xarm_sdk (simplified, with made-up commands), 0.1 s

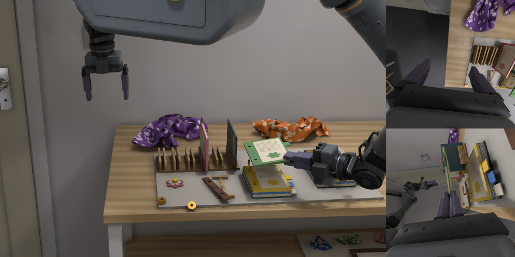R 395 -121 116, 8 99 -10, 8 -11 -99, 6. L 318 396 227, 7 -2 -100, 46 -89 5, 94. Base. Camera -886 -515 731, 82 43 -38, 47 -88 1
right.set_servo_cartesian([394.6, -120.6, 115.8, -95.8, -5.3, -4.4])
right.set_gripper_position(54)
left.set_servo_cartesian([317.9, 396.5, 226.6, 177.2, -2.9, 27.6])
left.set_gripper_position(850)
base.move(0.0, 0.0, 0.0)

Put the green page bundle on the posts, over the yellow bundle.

right.set_servo_cartesian([395.0, -121.5, 87.4, -94.0, -3.6, -4.5])
right.set_gripper_position(0)
left.set_servo_cartesian([318.1, 396.6, 226.7, 177.1, -2.9, 27.6])
base.move(0.0, 0.2, 0.0)
